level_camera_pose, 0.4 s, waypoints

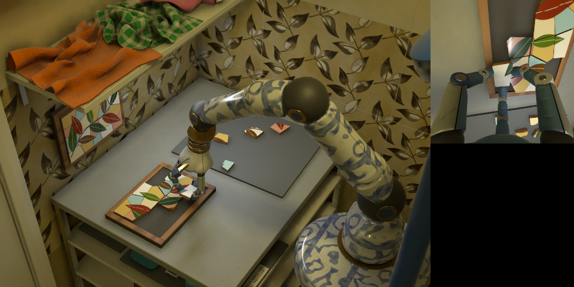R -76 1151 1162, -17 99 -3, -42 -4 91, 34, tips 0 -25 147, 23 13 147, -21 13 147. Base. Camera 1206, -1 65 76, 100 1 0
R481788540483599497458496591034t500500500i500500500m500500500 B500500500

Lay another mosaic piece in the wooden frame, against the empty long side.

R481788540483599496460497592020t500506498i493495498m506496498
